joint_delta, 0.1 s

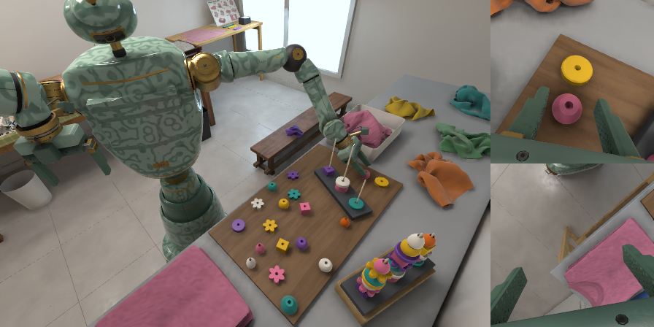R joints 126 32 -97 110 -99 110 -139, 397 -106 370, 0 0 -100, 0 100 0, 110. L joints 51 95 -100 80 -10 -18 -37, 323 765 61, 54 51 -67, 69 -72 1, 53. Torso joints 347. Base. Camera 867 227 733, -72 10 -68, 22 97 -9

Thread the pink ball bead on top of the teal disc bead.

R500501500501500500500500 L506457463452414495608500 B500500500
